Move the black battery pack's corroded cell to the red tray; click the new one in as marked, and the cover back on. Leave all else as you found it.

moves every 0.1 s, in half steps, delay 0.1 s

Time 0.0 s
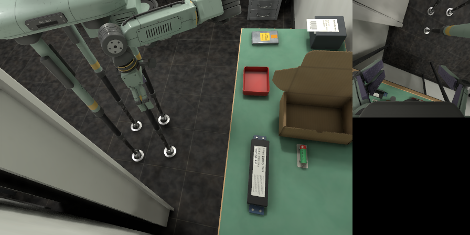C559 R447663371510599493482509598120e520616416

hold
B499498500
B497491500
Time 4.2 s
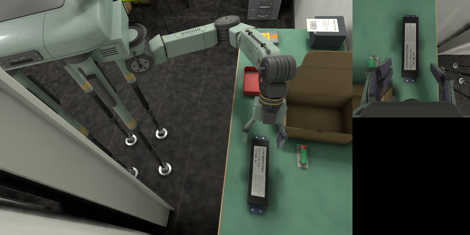C559 R542678325491590457402500521090e526657432

hold
hold
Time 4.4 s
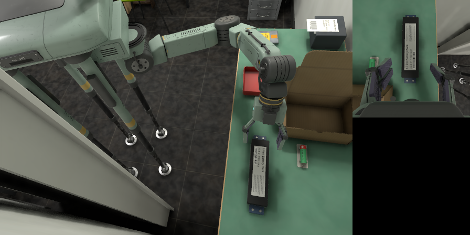C559 R541678325491590457402500521090e526657432

R495504478500500500486
R491508452
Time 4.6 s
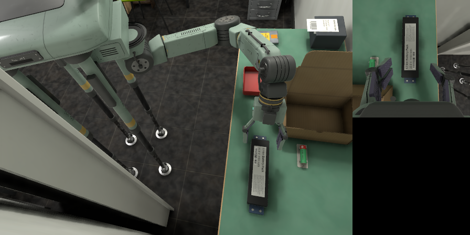C559 R541678324491590457402500521089e526657431

R487520426e509498441
R487532418e509500436
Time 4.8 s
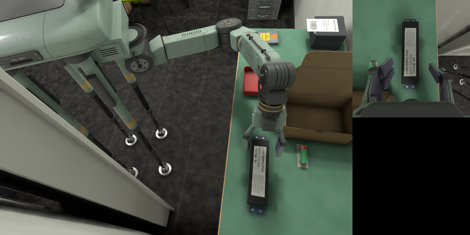C559 R540680316491590458402500521077e527657425

R490544440
R495552470
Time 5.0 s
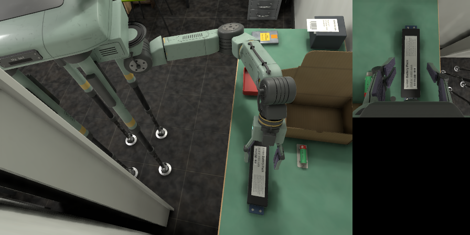C559 R538685309491590458402500521076e528658419

R500550492
R499542498
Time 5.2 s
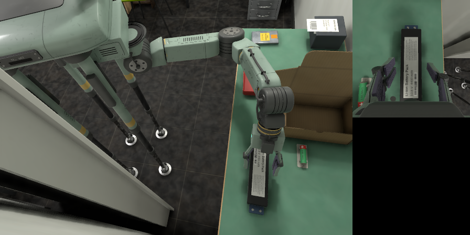C559 R538689308491590458402500521076e528660418

R500524500
R500508500
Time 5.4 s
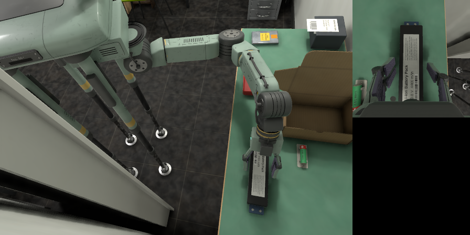C559 R538693308491590457402500521076e527663419

hold
R500500500500500500460
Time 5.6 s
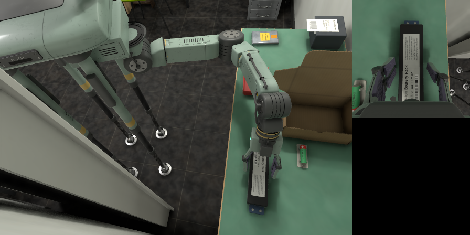C559 R538693307491590457402500521076e527663419

R500500500500500500460
R500500500500500500460
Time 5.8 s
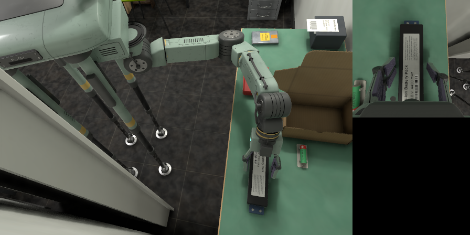C559 R538693307491590457402500521072e527663419

R500500500500500500460
R500500500500500500460
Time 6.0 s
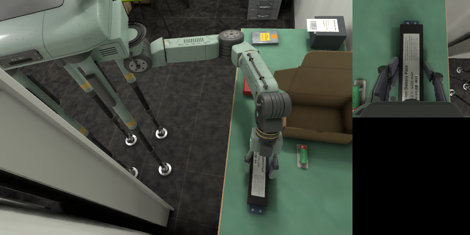C559 R538693307491590457402500521059e527663419

R500500500500500500490
R500500500500500500490
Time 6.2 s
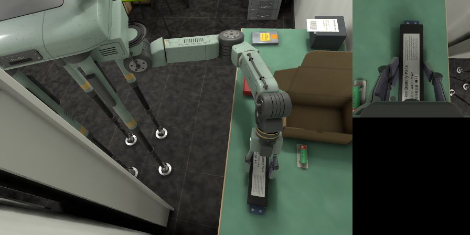C559 R538693307491590457402500521059e527663419

R500500500500500500490
hold
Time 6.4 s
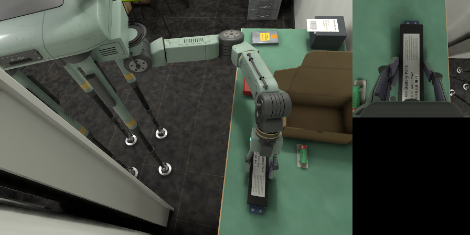C559 R538693307491590457402500521059e527663419

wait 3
R500488500
R500478500e501482497
R500460500e501474497
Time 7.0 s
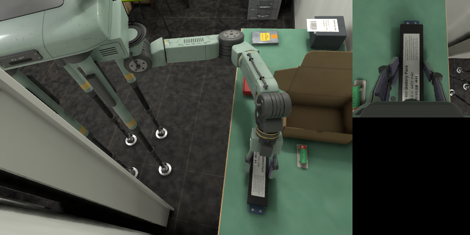C559 R538693307491590457402500521059e527663419

R505452494e501474489
R522466470e501474464
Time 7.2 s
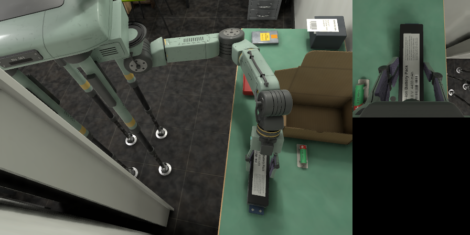C559 R538688308491590457402500521059e528659418

R541476443
R557490421
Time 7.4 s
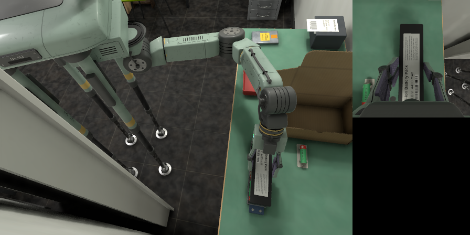C559 R540685305491590457402500521059e528658415

R567502408
R566524410e478488398
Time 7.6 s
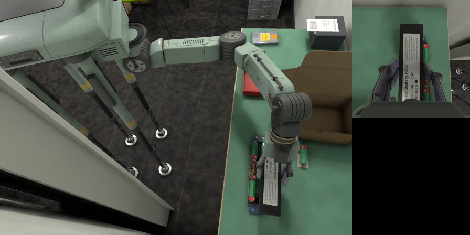C559 R546683297490590458402499522059e527656405

R559540421
R539546450
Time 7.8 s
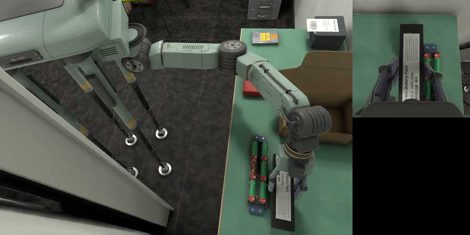C559 R555686285489590458402499522059e523654388

R518548478
R506536494
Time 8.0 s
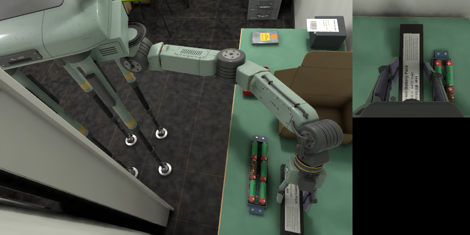C559 R558691280490590458402499521059e522656384

R502522499500500500517
R502510499500500500500
